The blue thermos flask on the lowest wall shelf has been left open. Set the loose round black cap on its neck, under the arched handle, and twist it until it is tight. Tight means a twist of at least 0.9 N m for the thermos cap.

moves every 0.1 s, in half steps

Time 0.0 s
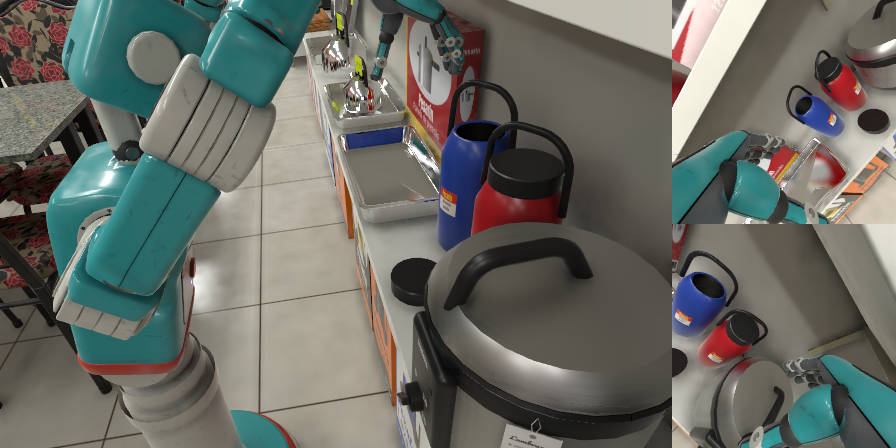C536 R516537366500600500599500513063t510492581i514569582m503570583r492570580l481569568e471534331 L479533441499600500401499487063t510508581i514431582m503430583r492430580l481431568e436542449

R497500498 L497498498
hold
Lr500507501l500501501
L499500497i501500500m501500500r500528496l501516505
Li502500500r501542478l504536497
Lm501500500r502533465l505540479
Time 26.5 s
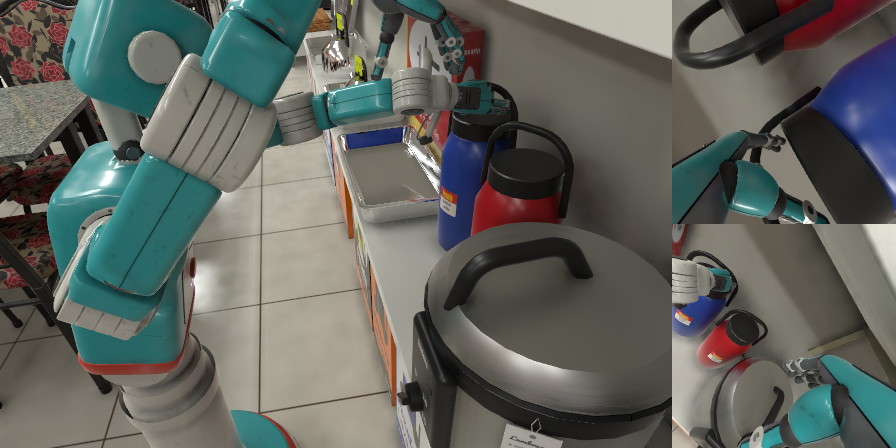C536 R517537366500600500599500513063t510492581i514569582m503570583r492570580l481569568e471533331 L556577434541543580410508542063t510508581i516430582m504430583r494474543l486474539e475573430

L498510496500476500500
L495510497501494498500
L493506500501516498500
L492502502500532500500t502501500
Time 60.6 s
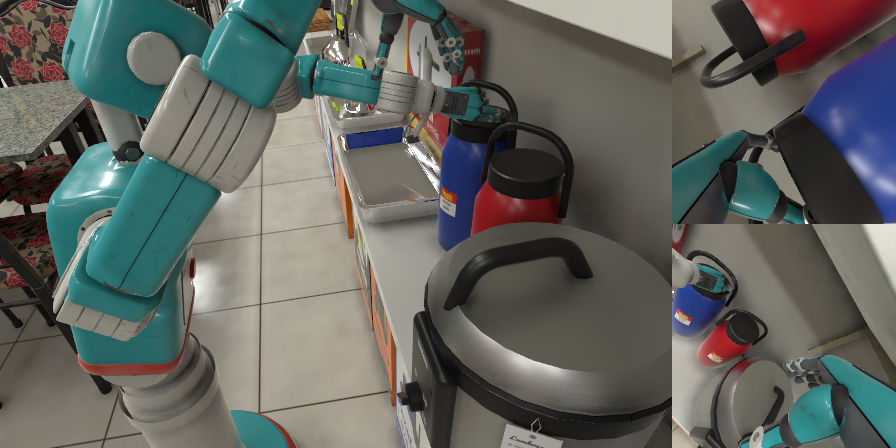C536 R516537366500600500599500513063t510492581i514569582m503570583r492570580l481569568e471534331 L556580434566542562429507570063t508508581i514431582m504430583r494474543l486474539e468559437

L492504505500536500500e493500510
L493502503501530498500i504499500e495512511
L493502503499524497500t507498501
L494502501498522499500t507498501i504500500
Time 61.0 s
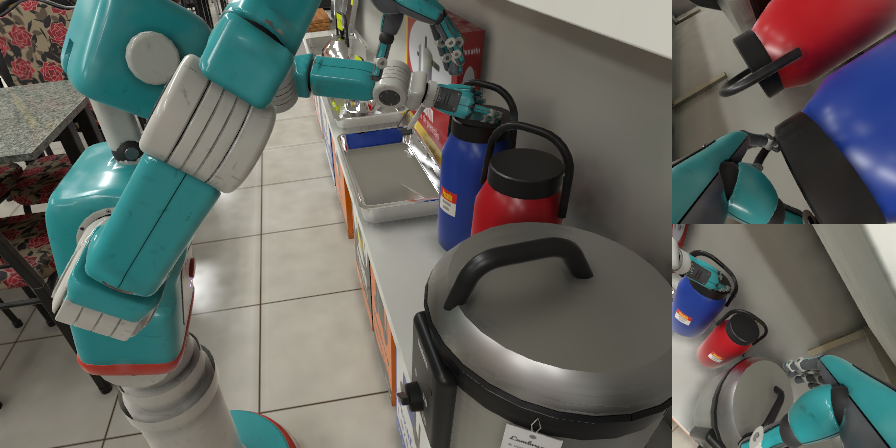C536 R516537366500600500599500513063t510492581i514569582m503570583r492570580l481569568e471534331 L555580435578543546446508584063t508509580i515430582m504430583r494474543l486474539e466561440

L493502503500524500500t508498501i504500500
L492502505502532501500
L494504506501534498500t508497501
L494504501499522497500
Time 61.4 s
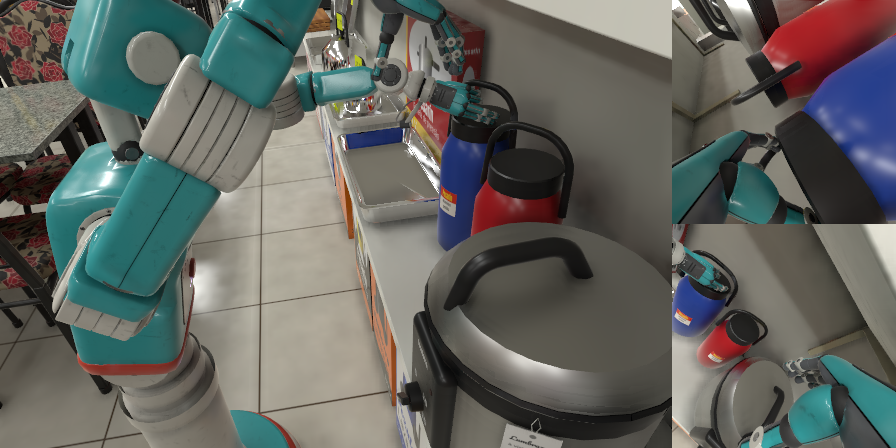C536 R516537366500600500599500513063t510492581i514569582m503570583r492570580l481569568e471534331 L555580435586543529464507593063t509508581i515430582m504430583r494474543l486474539e467570442

Lt508497500
Lt508496500
hold
L496502499t509497501
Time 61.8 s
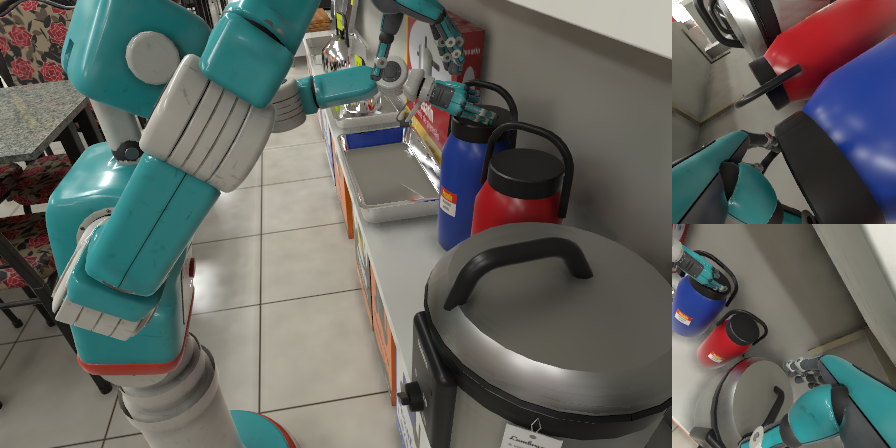C536 R516537366500600500599500513063t510492581i514569582m503570583r492570580l481569568e471534331 L555580436587542527467508594063t508508580i515429582m504430583r494474543l486474539e468571442

Lt507497501i504501501
L497500498t506497501
L496492499t504497501
L497486498500496500500i504501501
L496486495500480500500t502497500
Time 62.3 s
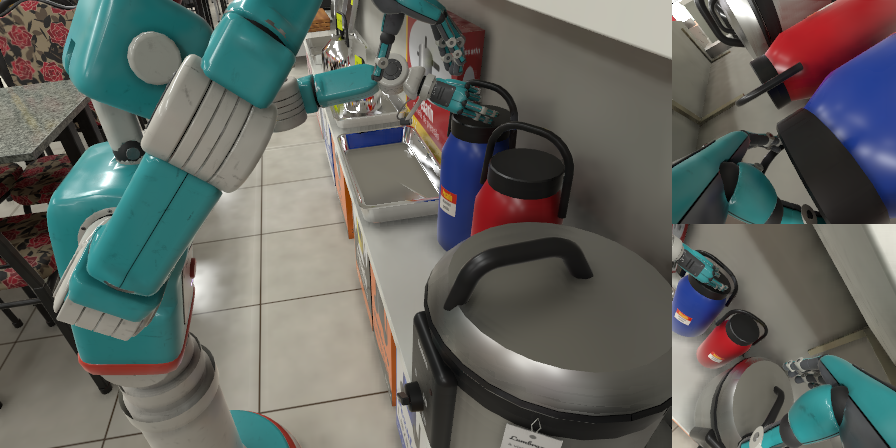C536 R517537366500600500599500513063t510492581i514569582m503570583r492570580l481569568e471534331 L555579436586543527466508594063t511506581i518431582m504430583r494474543l486474539e468570441

L495490492501468498500t501500500i500501500
L495494490501468498500t499502500i497499500
L497496491498472499500t499503500
L495498492498472499500
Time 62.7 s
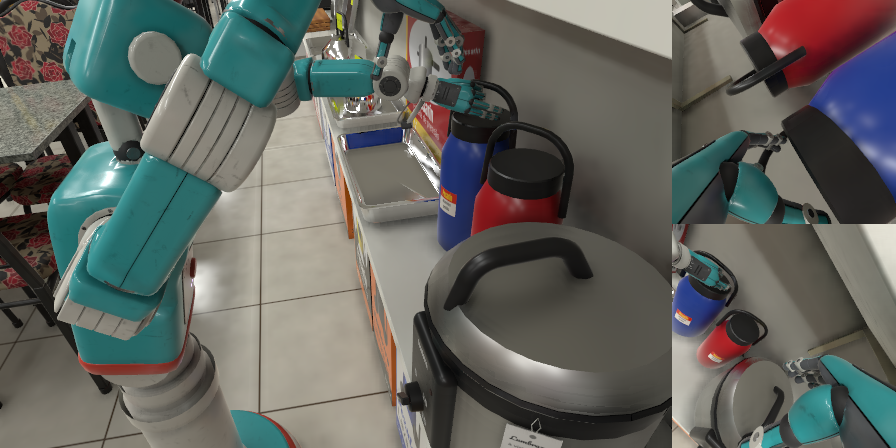C536 R516537366500600500599500513063t510492581i514569582m503570583r492570580l481569568e471534331 L556578435578542546446507584063t511507581i517430582m504430583r494474543l486474539e466562441

L495500492499470502500t499501500i499500500
L497500491500468500500t499500500
L498500492498466499500t499500500
L500498493499462497500
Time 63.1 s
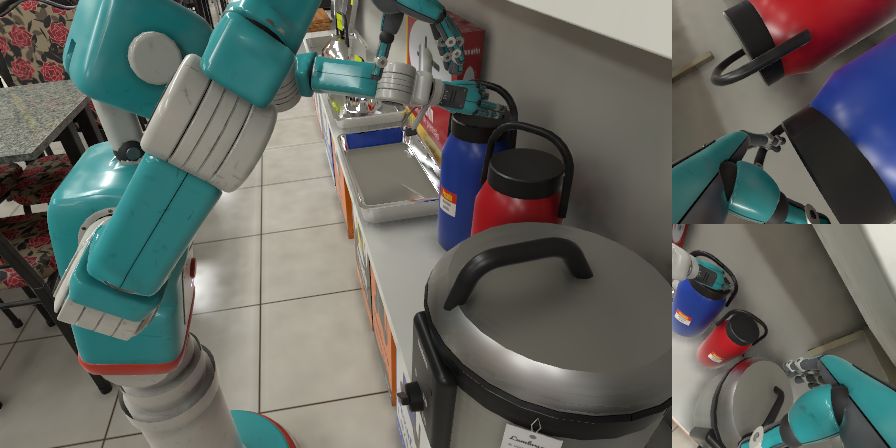C536 R517537366500600500599500513063t510492581i514569582m503570583r492570580l481569568e471534331 L556578435565542563429507570063t510508581i516430582m504430583r494474543l486474539e468559437

L502500494500460500500e526504460
L502500494500460500500
L502502494500460500500
L501506496500462500500
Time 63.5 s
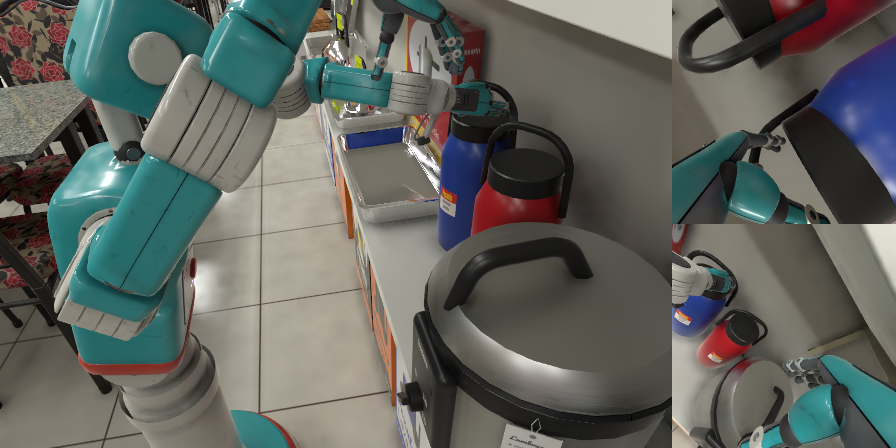C536 R517537366500600500599500513063t510492581i514569582m503570583r492570580l481569568e471534331 L556578434544542579411508546063t510508581i516430582m504430583r494474543l486474539e473559429

L498512496500476500500
L495512497
L493508500500514500500
L491504503500530500500
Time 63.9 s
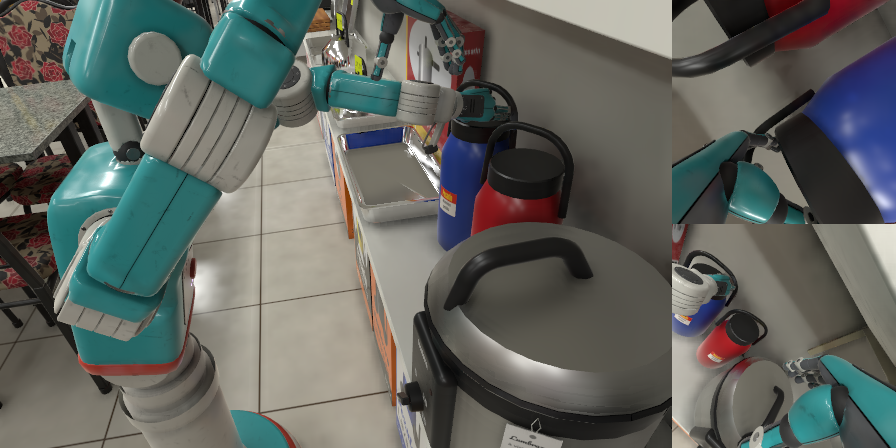C536 R516537366500600500599500513063t510492581i514569582m503570583r492570580l481569568e471534331 L556580434539542582408508539063t508508581i514430582m504430583r494474543l486474539e474561427

L490502505500538500500t503500500
L491502503500542500500e478496538
L491502503500542500500t504500501
L491502503500540500500t505499501i503501501
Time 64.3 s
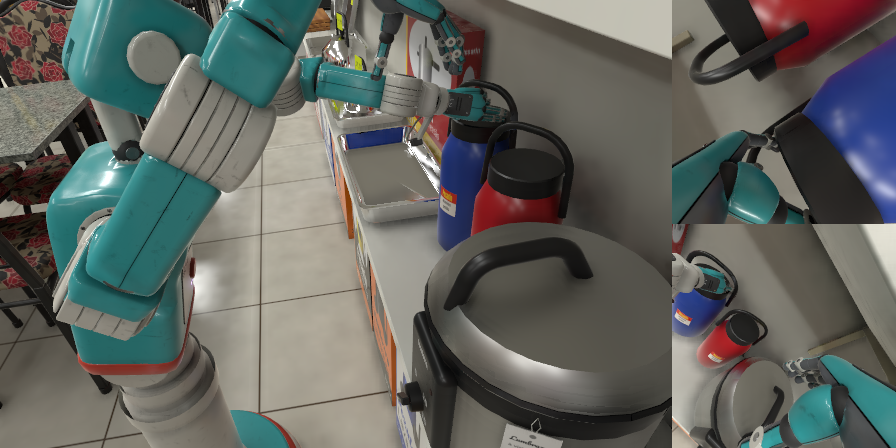C536 R516537366500600500599500513063t510492581i514569582m503570583r492570580l481569568e471534331 L556580434560542568423508563063t507509581i514430582m504430583r494474543l486474539e469559436

L492502505500538500500
L492504505500538500500e491498511
L492504505500532500500t506498501e493506510
L494502506498526499500i504501500
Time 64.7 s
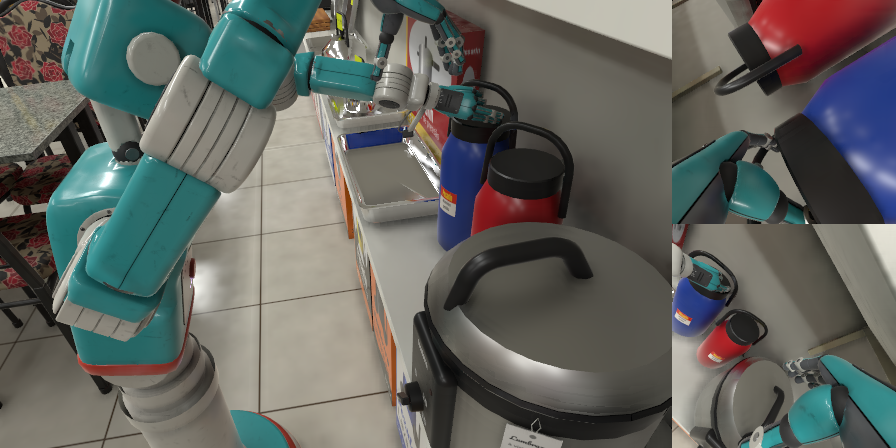C536 R516537366500600500599500513063t510492581i514569582m503570583r492570580l481569568e471534331 L555580435575543551441507581063t508509581i514430582m504430583r494474543l486474539e467559439

L493502503501522498500t507498501i505501501
L493502503501522498500
L493502503500528500500t507498501
L492502505500536500500t507498501
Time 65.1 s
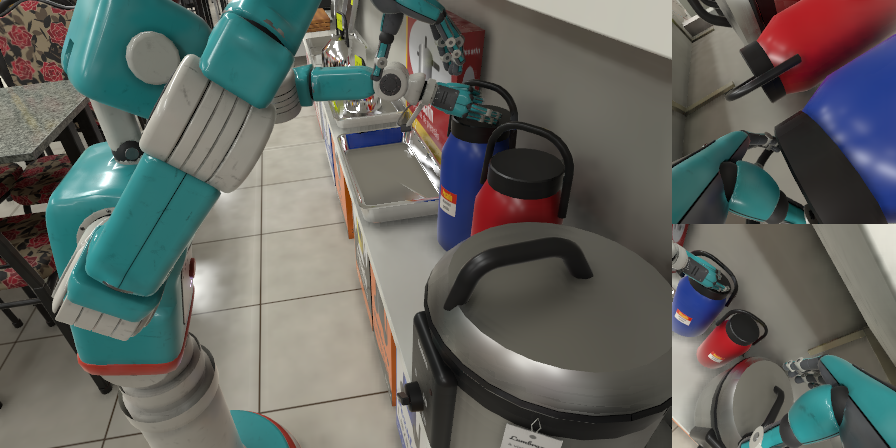C536 R516537366500600500599500513063t510492581i514569582m503570583r492570580l481569568e471534331 L555580435582543537456507590063t509508581i515430582m504430583r494474543l486474539e467567442

L492504505501528498500
Lt507498501i504501500
L496504499500504500500
hold
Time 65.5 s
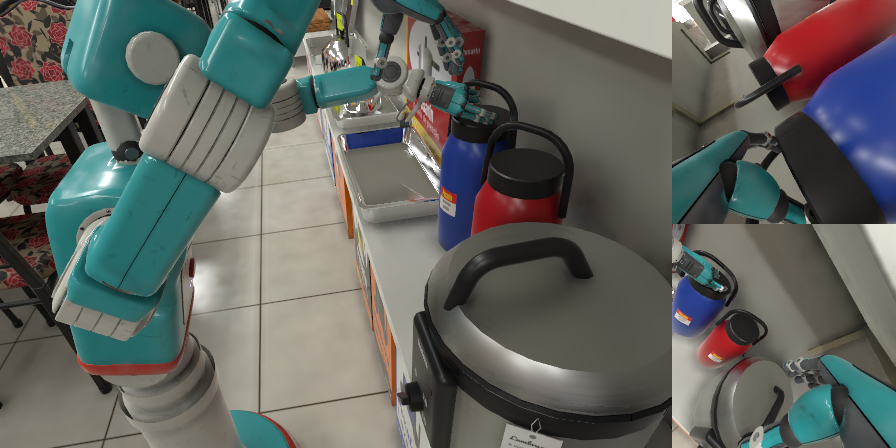C536 R516537366500600500599500513063t510492581i514569582m503570583r492570580l481569568e471534331 L555580435587542527467508594063t509508581i515430582m504430583r494474543l486474539e468571442

Lt508498501
Lt508497501i505502501
Li505502500
L496496499t509497501i505503501
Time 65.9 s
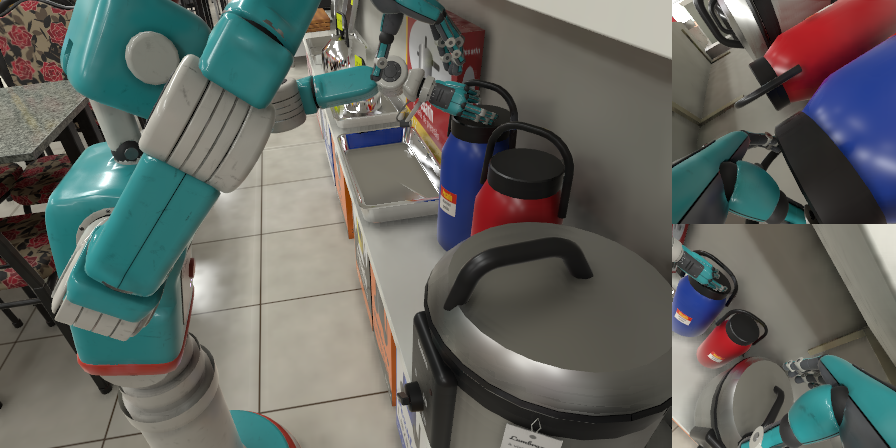C536 R516537366500600500599500513063t510492581i514569582m503570583r492570580l481569568e471534331 L555580435587542527467508594063t509508581i515430582m504430583r494474543l486474539e468571441

L496488499500500500500
L497486498500488500500i504504501
L497490493501472498500i501505501
L497494491501466498500i499502501
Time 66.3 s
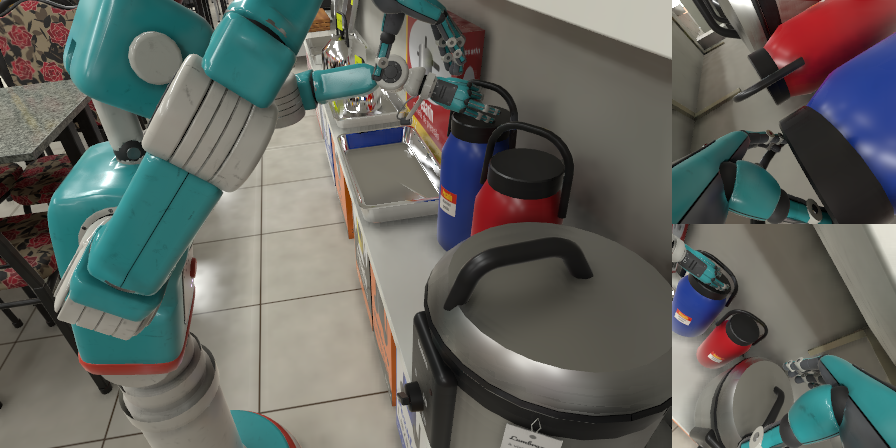C536 R517537366500600500599500513063t510492581i514569582m503570583r492570580l481569568e471534331 L555578436583543535458507591063t515506582i520434583m504430583r494474543l486474539e467567442

L497496491498470499500t501499500i497497500e499448483
L495496492498474499500t499500500i497496499e505448474
L495498492500472500500t498501500i497497499e507466474
L495502492499470502500t495502500e510492480
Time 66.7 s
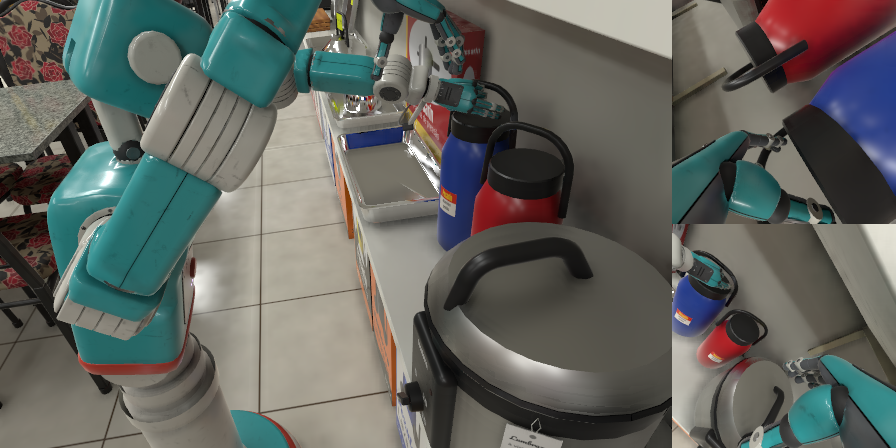C536 R516537366500600500599500513063t510492581i514569582m503570583r492570580l481569568e471534331 L556578435574542552440507580063t515506582i516432583m504430583r494474543l486474539e466557438

L497500493498468499500e514504483
L499500494499464497500t496501500
L500498493499462497500
L500500493500460500500
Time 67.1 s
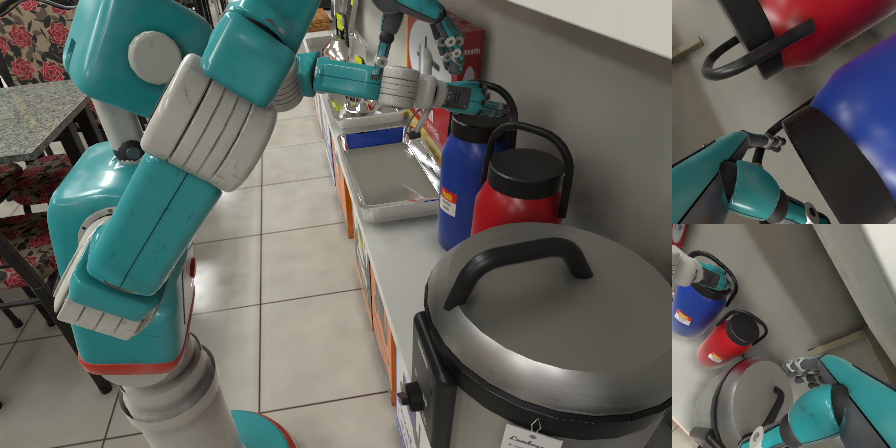C536 R516537366500600500599500513063t510492581i514569582m503570583r492570580l481569568e471534331 L556578435559542569422508562063t510508581i515431582m504430583r494474543l486474539e469558435

L502500494500460500500
L502504494500462500500
L501510496500468500500
L497514498500482500500
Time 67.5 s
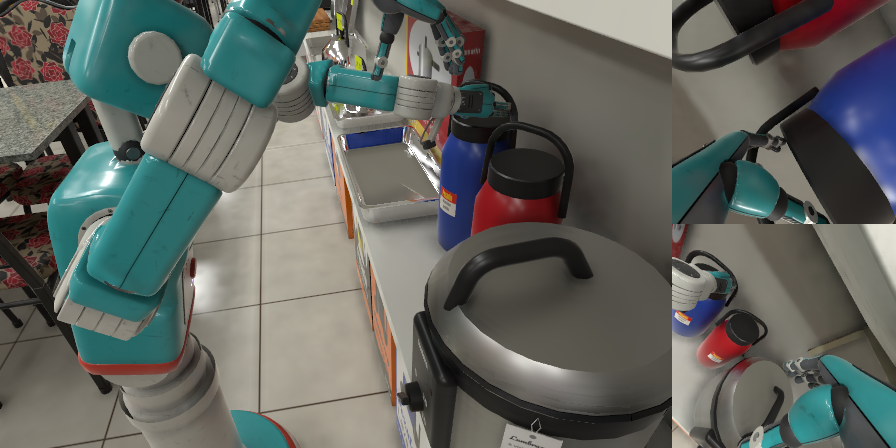C536 R517537366500600500599500513063t510492581i514569582m503570583r492570580l481569568e471534331 L557579434538542582408508539063t510508581i515431582m504430583r494474543l486474539e474560426

L494512498500500500500
L490506501500520500500
L491502503500534500500t503501500
L491502503500540500500i502499500
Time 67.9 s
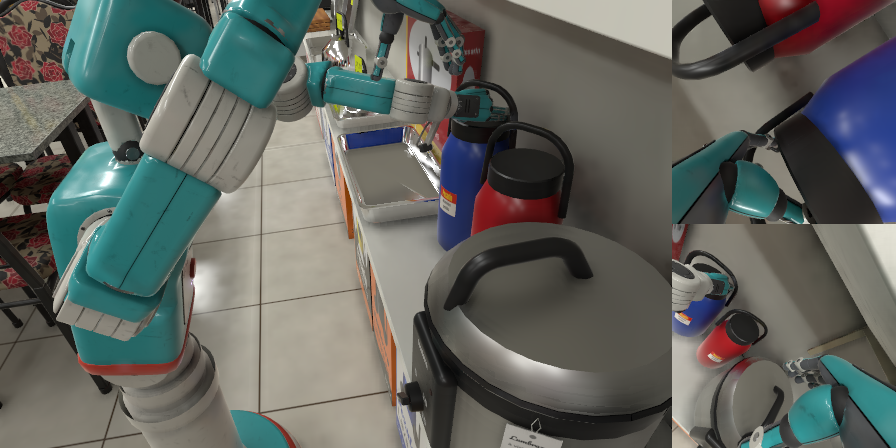C536 R516537366500600500599500513063t510492581i514569582m503570583r492570580l481569568e471534331 L556580434546542578413508548063t507508581i514431582m504430583r494474543l486474539e472560430

L491502503500540500500t504500500i503499500
L490502505500540500500t505500501
L492502505500540500500
L492504505500538500500t506499501i504501501
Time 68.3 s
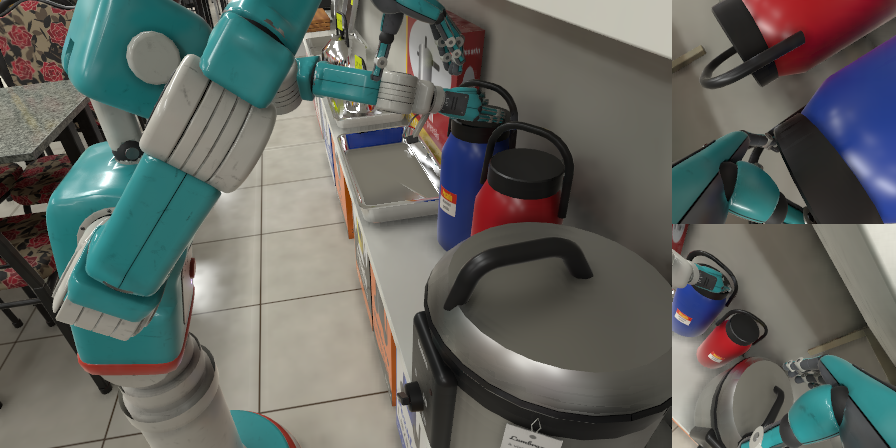C536 R516537366500600500599500513063t510492581i514569582m503570583r492570580l481569568e471534331 L555580434566542562429508570063t507509581i514429582m504430583r494474543l486474539e468559438

L492504505500536500500t506499501e494492506
L495502504500530500500t507498501e496514509
L495502504500524500500
L493502503500522500500t507498501i504502501
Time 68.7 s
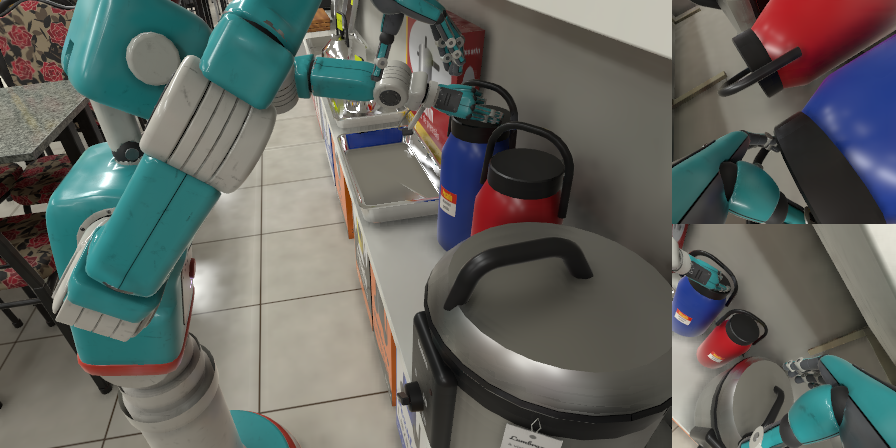C536 R517537366500600500599500513063t510492581i514569582m503570583r492570580l481569568e471534331 L556580435578543546446507584063t508509581i514430582m504430583r494474543l486474539e467561440

L492502502501522498500t508497501i505502501
L492504505501528498500
L492504505500534500500
L493504503498526499500t507497502
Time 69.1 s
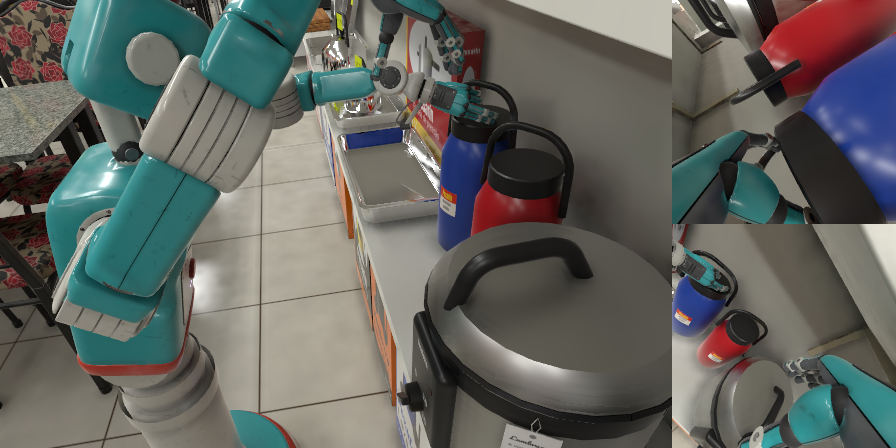C536 R516537366500600500599500513063t510492581i514569582m503570583r492570580l481569568e471534331 L555580435585543531463507593063t509509581i515430582m504430583r494474543l486474539e467570442

hold
Lt508496502
Lt509496502
hold
Li505502501
Lt510496502
hold
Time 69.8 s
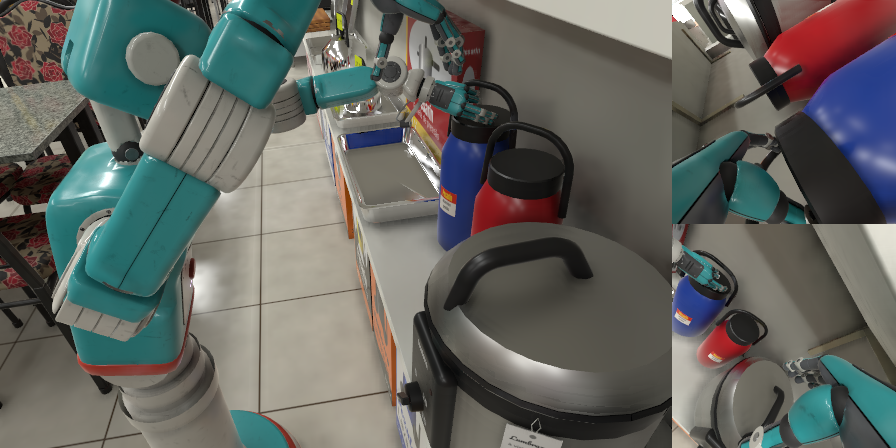C536 R516537366500600500599500513063t510492581i514569582m503570583r492570580l481569568e471534331 L555580435587542527467508594063t509509581i515430582m504430583r494474543l486474539e468571442

Le506514494
hold
L496504499t505492502i502505501m500506500e506518494
L492496497t502487501i501513501m500512500e504514498
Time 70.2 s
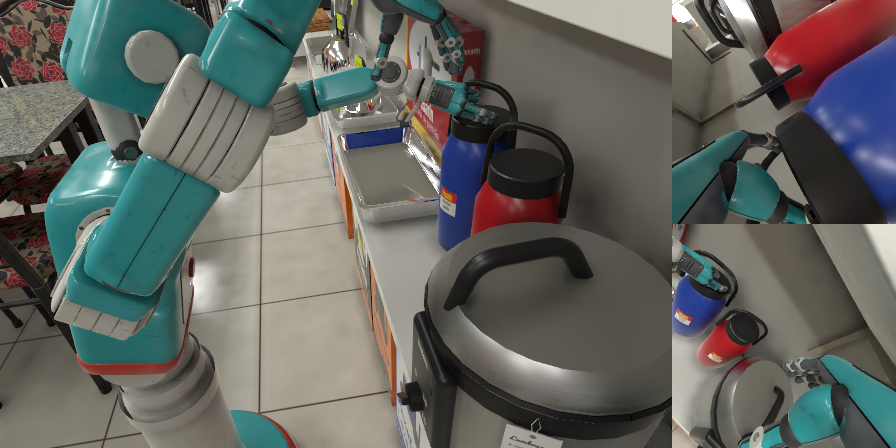C536 R516537366500600500599500513063t510492581i514569582m503570583r492570580l481569568e471534331 L555580435587542526467508594063t509508581i516430582m504431583r494474543l486474539e468573441

L487488491498498499500t501488501i500514501m500511500e496508507
L478484483489490495500t501496501i500502501m500500499
L469484478479480491500t500491500i500503500m500503500
L464486472475476491500t501485499i499507499m500507499r500500498l501500498
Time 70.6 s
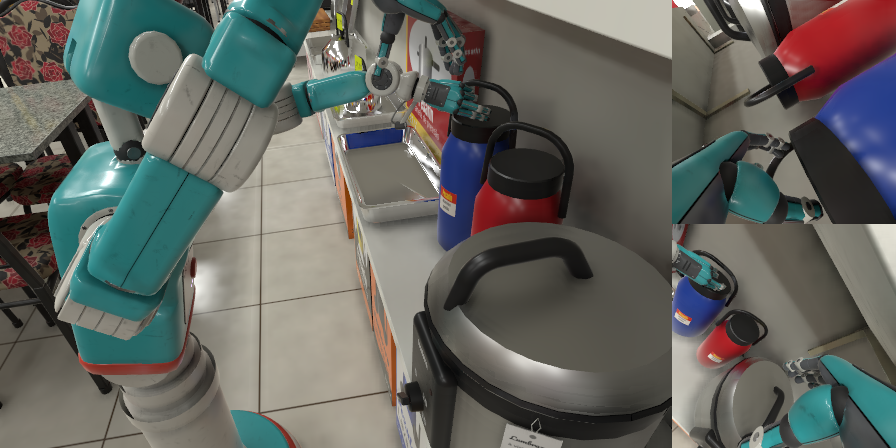C536 R517537366500600500599500513063t510492581i514569582m503570583r492570580l481569568e471534331 L552578433586542530460516591048t510497583i516439584m504439583r494474543l486474539e464573446

L461488465472478491500t500499499i500500499m500505500r500500501l501500500
L465486465470478490500t500503499i500501499l500500501
L474484474470476490500r500500501l500500501
L481480481470474490500
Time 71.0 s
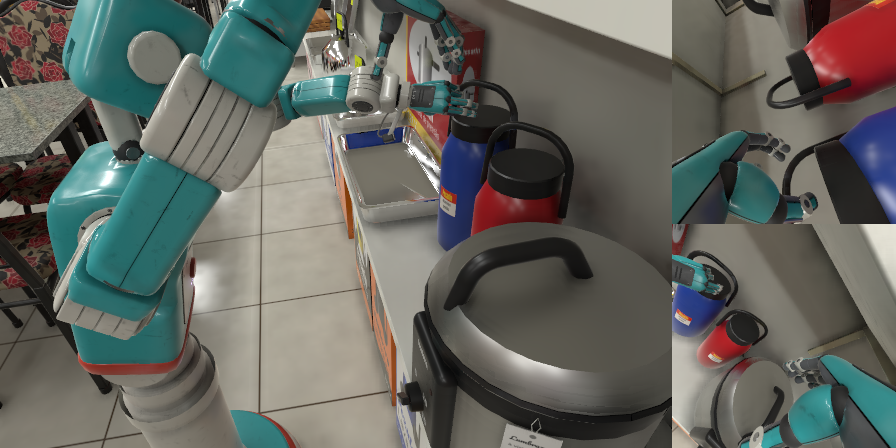C536 R516537366500600500599500513063t510492581i514569582m503570583r492570580l481569568e471534331 L545575427583543536448536577040t510494582i515444583m504444583r494474544l486474539e459576450

L485478486470474490500
L491478492470474490500
L496478495472474489500
L499478497472474489500
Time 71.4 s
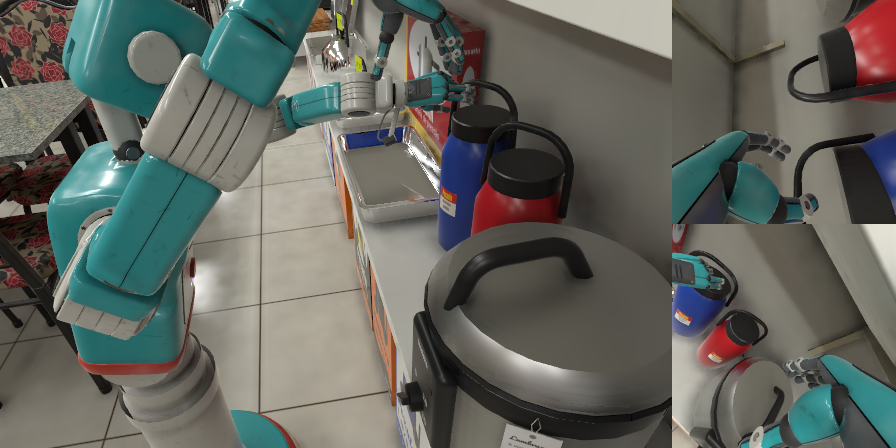C536 R516537366500600500599500513063t510492581i514569582m503570583r492570580l481569568e471534331 L543571426578546542438555556040t510494582i515444582m504444583r494474543l486474539e461580448

L503480499472476491500
L506480502472476491500
L508482505472474491500
L510484507473474490500
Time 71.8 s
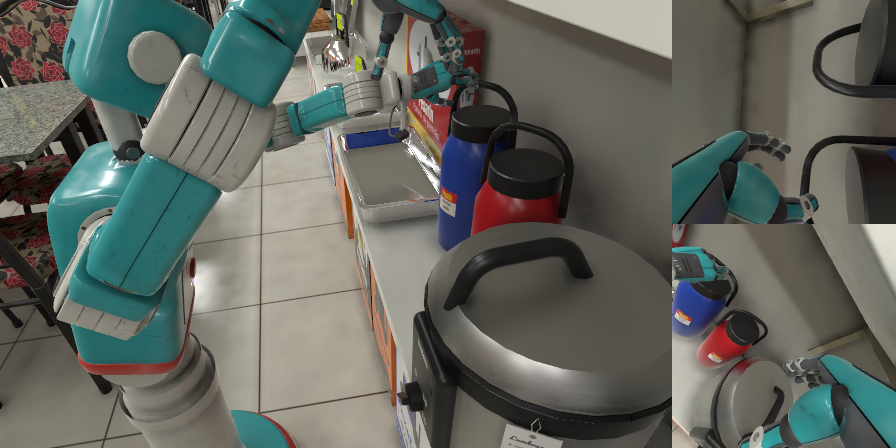C536 R516537366500600500599500513063t510492581i514569582m503570583r492570580l481569568e471534331 L545567427573550546434568531040t510494582i515444582m504444583r494474543l486474539e466582443

L510484507473474490500
L512486508472476491500
L512488508472476491500
L513490509473474490500
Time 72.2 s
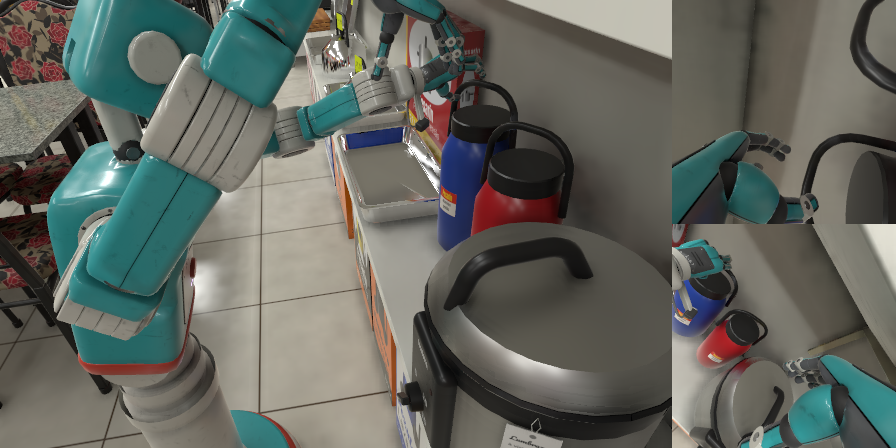C536 R517537366500600500599500513063t510492581i514569582m503570583r492570580l481569568e471534331 L548564429568555548435576504040t510494582i515444582m504444583r494474543l486474539e471583437

L513492509473474490500
L513494509472474491500
L512494508472476491500
L512496508473476490500
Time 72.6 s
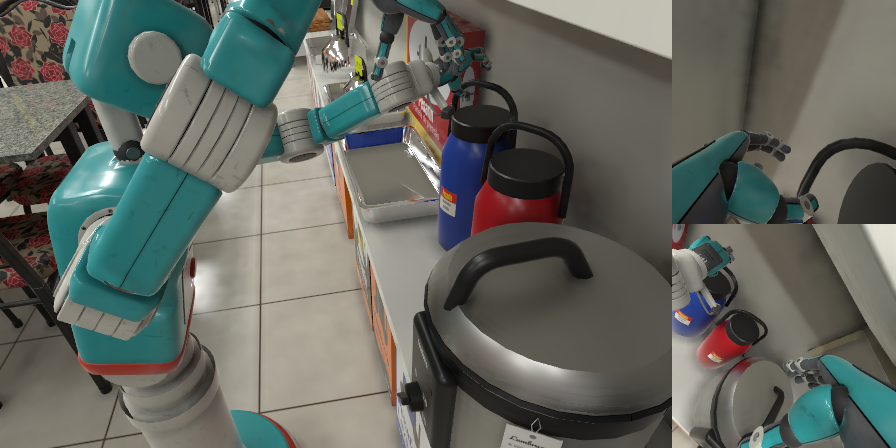C536 R517537366500600500599500513063t510492581i514569582m503570583r492570580l481569568e471534331 L551563431563561549443578476040t510494582i515444582m504444583r494474543l486474539e475581430

L512498508475476491500
L505498503483484494500
hold
L496500499
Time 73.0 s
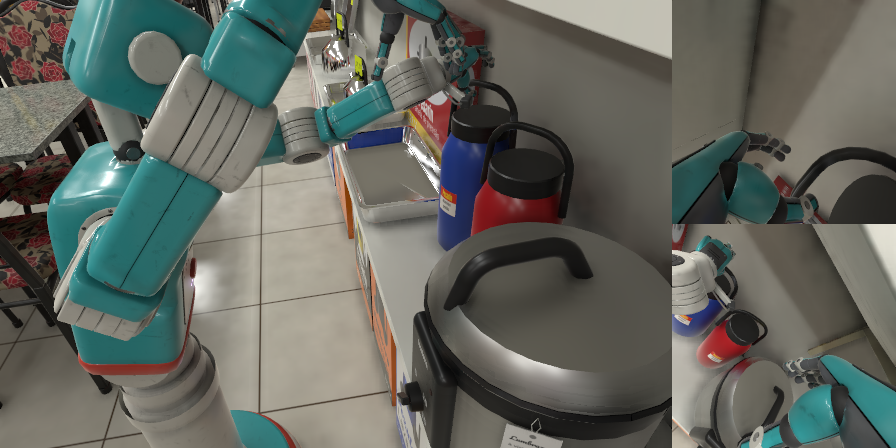C536 R517537366500600500599500513063t510492581i514569582m503570583r492570580l481569568e471534331 L553563432560564548450577460040t510494582i515444582m504444583r494474543l486474539e477579425

hold
hold
L506510509t500494500i500505500m500505500
L516520515500502500500
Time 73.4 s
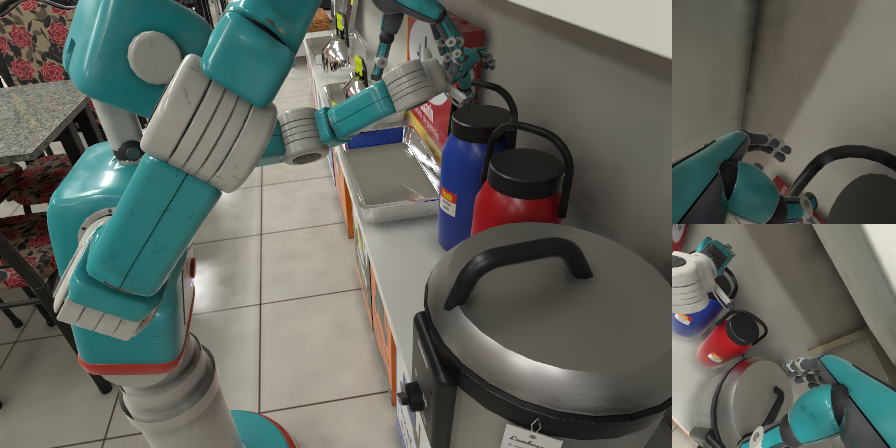C536 R516537366500600500599500513063t510492581i514569582m503570583r492570580l481569568e471534331 L555565433560564548450577460035t510492582i515447582m504447583r494474543l486474539e477579424

L518522516t500494500i500505500m500505500
L513518513500502500500t500496500i500505500m500505500
L505510508t500496500i500504500m500505500
L499502502i500504500m500505500
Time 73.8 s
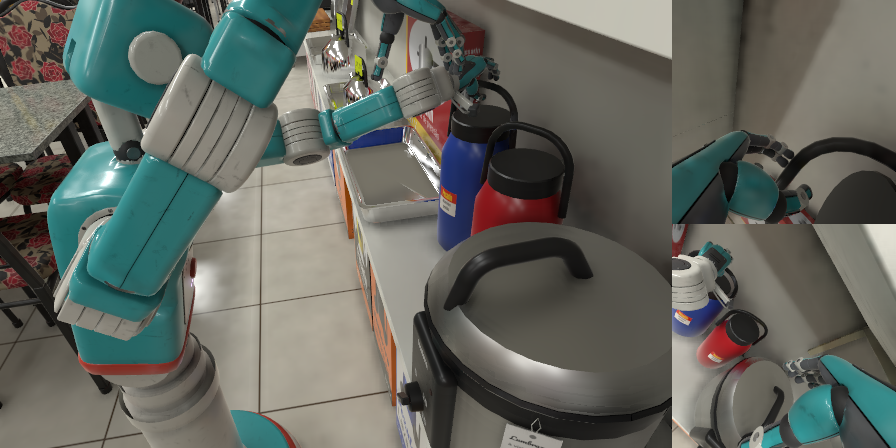C536 R517537366500600500599500513063t510492581i514569582m503570583r492570580l481569568e471534331 L558568436561564547449577461023t510486582i515453582m504453583r494474543l486474539e478579423

Lt500496500i500504500m500505500
Li500504500m500505500
Lt500497500i500504500m500505500
Lt500497500i500504500m500505500
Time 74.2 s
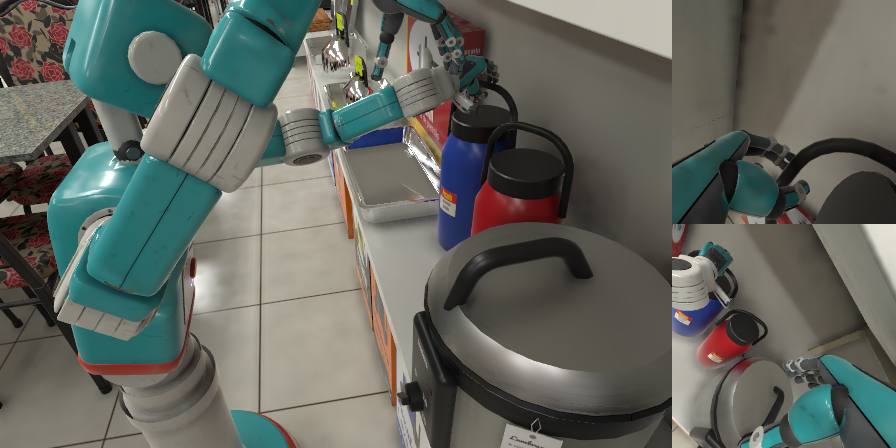C536 R517537366500600500599500513063t510492581i514569582m503570583r492570580l481569568e471534331 L558568436561564547449577461015t510483582i515457583m504459583r494474543l486474539e478579423

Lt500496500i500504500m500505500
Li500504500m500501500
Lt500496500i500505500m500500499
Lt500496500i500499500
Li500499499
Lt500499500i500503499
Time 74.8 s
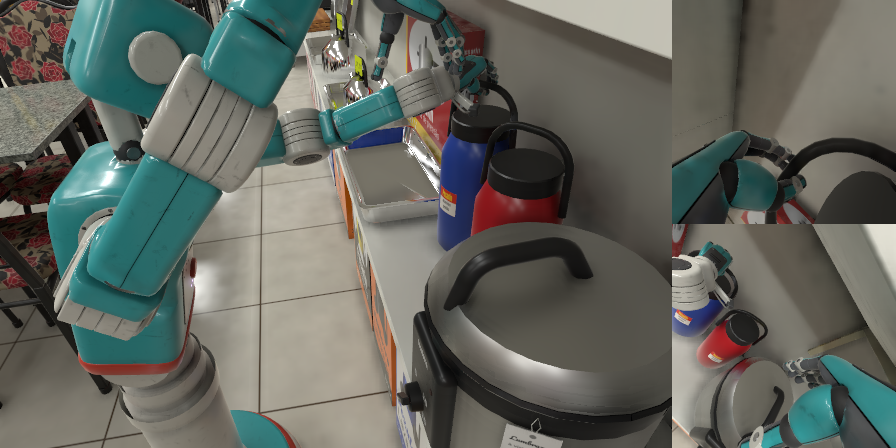C536 R517537366500600500599500513063t510492581i514569582m503570583r492570580l481569568e471534331 L558568436560564547449577461009t510478582i516459583m504459583r494474543l486474539e478579423

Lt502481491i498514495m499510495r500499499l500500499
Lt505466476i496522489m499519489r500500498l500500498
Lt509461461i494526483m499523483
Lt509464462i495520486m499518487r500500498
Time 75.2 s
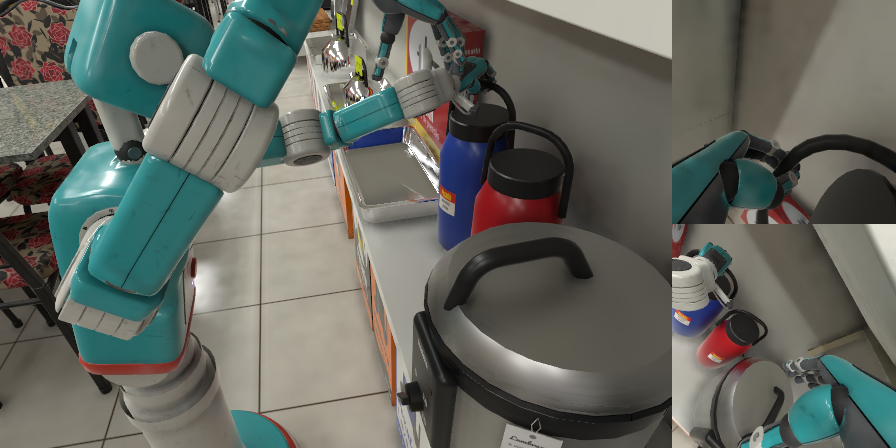C536 R517537366500600500599500513063t510492581i514569582m503570583r492570580l481569568e471534331 L558569436560564547449577460000t510468578i515468580m503471577r494474542l486474538e478579423

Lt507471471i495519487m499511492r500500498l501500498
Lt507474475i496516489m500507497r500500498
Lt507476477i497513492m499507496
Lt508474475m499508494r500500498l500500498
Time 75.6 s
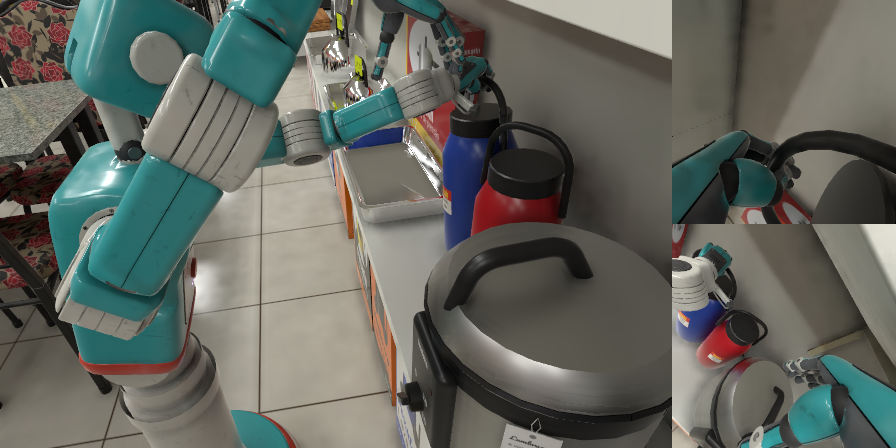C536 R517537366500600500599500513063t510492581i514569582m503570583r492570580l481569568e471533330 L558569436561564547449577461000t510464576i514473578m503475575r494473539l487474536e478579423

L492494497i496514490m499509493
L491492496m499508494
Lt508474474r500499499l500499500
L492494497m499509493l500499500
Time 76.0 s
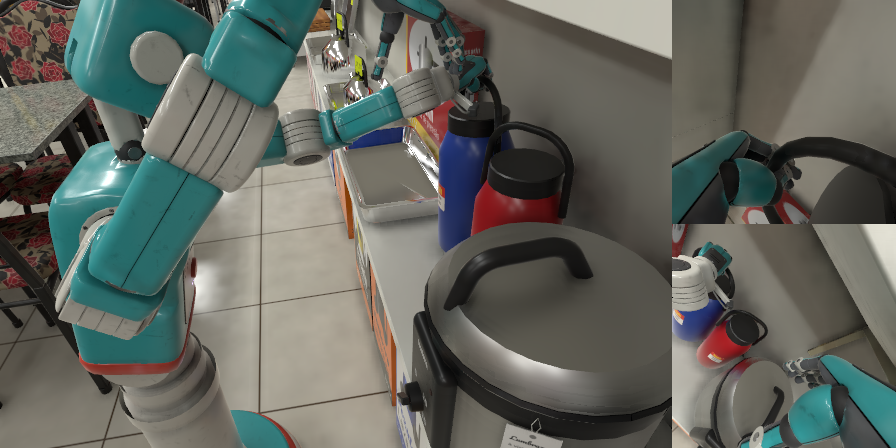C536 R517537366500600500599500513063t510492581i514569582m503570583r492570580l481569568e471533330 L558568436561564547450577461000t510464576i514474578m503475575r494473538l486474534e477579424

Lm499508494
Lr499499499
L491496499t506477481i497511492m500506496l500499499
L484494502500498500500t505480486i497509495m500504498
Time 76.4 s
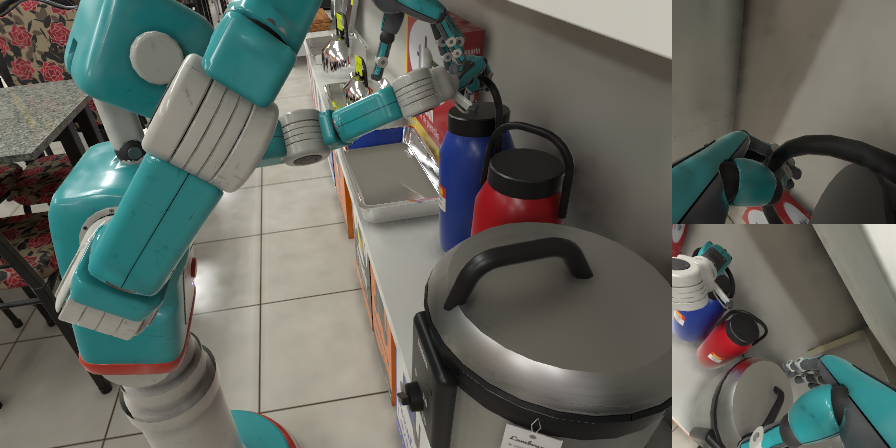C536 R517537366500600500599500513063t510492581i514569582m503570583r492570580l481569568e471533330 L557568436561564547450577461000t510464577i514474578m503475576r493471537l486473534e477580424

L475494505t506477481i497511492m499506495
L462494507500496500500t505481486i497510494m500505496
L452494507498494499500
L445492505498492499500t506480485i497511493
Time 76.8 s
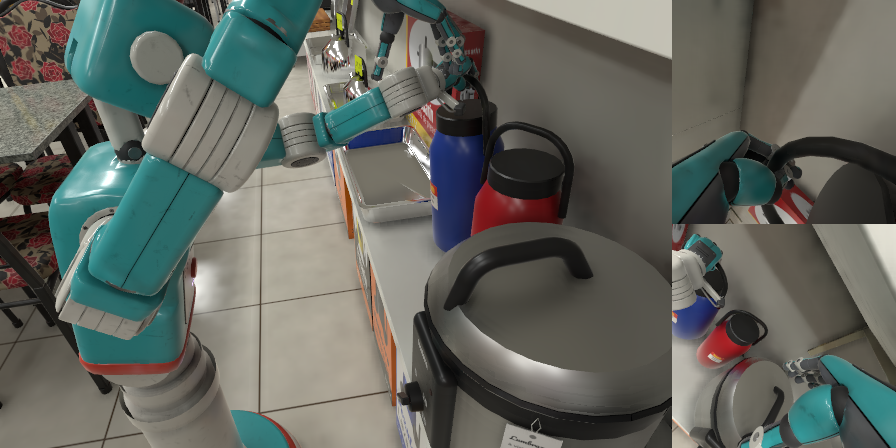C536 R517537366500600500599500513063t510492581i514569582m503570583r492570580l481569568e471533330 L551568438560564549451577459000t509464577i514473579m503475576r493471537l486472533e475583429

L439492499499490502500t507477481i496514490m499507495
L434492491499488502500t508474476i495516487m499509492e486512522
L433492482500488500500t508473474i495517485m499510491e489510517
L434494474500488500500t508473475m499509493e493510507
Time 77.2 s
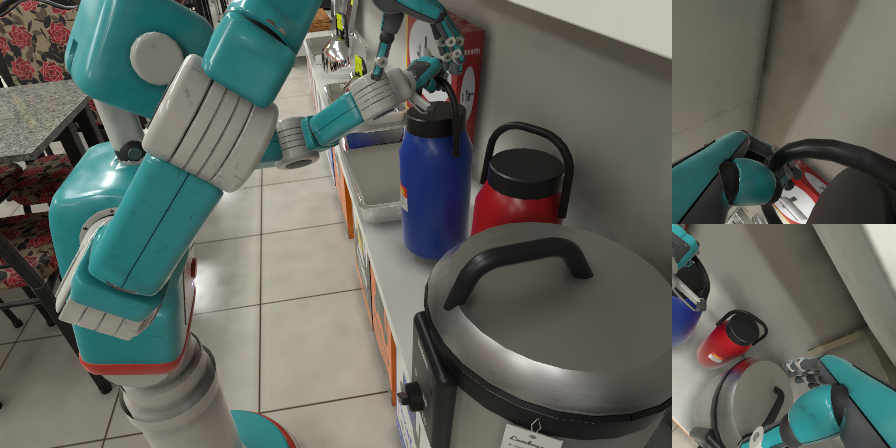C536 R517537366500600500599500513063t510492581i514569582m503570583r492570580l481569568e471534331 L538567436556564553454577456000t509464577i513475578m503476575r493471537l486472533e471587435

L437496464499488502500i495515487
L447496453499488502500t508474476i496514488m499508493
L457496446500488500500i496515488
L469496442500488500500
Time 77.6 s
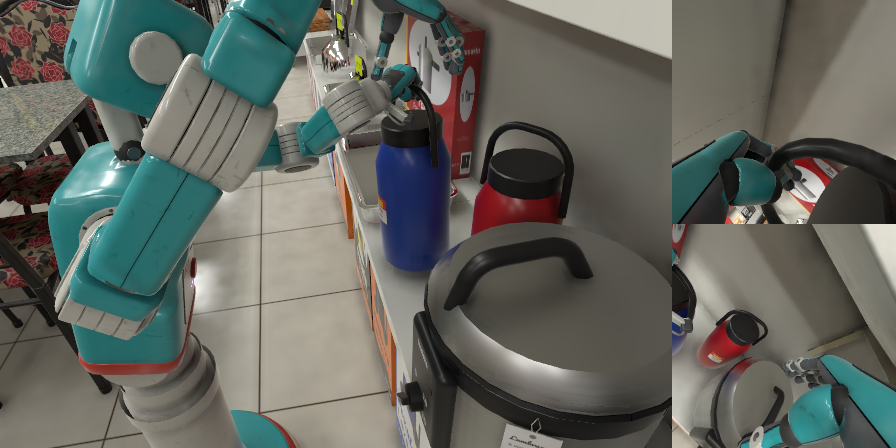C536 R517537366500600500599500513063t510492581i514569582m503570583r492570580l481569568e471534331 L527567428551564558458577452000t510464577i513475578m503476575r493471537l486472533e472588432

L479498444500490500500i495515487
L489498447500492500500i495516486e518506450
L495498456498494499500i495517485e516510450
L498498466499496502500e512508460
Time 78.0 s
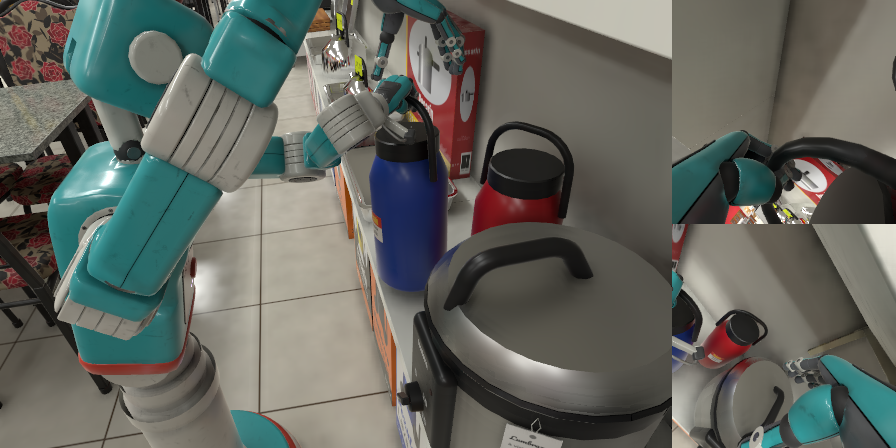C536 R517537366500600500599500513063t510492581i514569582m503570583r492570580l481569568e471534331 L524567417547564561461577450000t510464577i513475578m503476575r493471537l486472533e476589423

L500498478499498502500t508473474i496513490m499508494e506506473
L498504489e502506487
L498508496
L497510501t508474476i495516486
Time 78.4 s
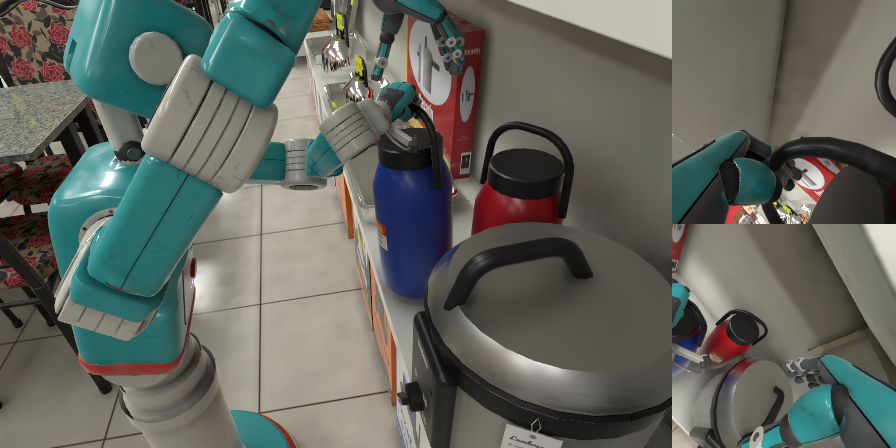C536 R517537366500600500599500513063t510492581i514569582m503570583r492570580l481569568e471534331 L525569414546564561461577449000t510463577i513474579m503476576r493471537l486472533e477590420

L497508501m499509493
L497504498
L497502498t508473473i496514489
Lt508474476m499510489
